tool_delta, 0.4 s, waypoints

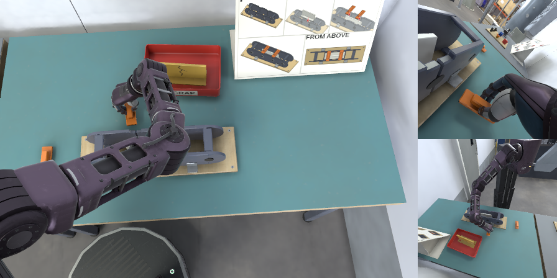R -245 958 438, 0 100 0, -100 0 -7, 11, tips 12 26 104, 21 49 106, 6 50 105, -8 34 51, -17 33 47. Base. Camera 1006, -1 94 34, 100 1 0

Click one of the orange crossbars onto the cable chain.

R516484416500500500489t503520493i496488496m499492496r500500498l500500498 B500500500
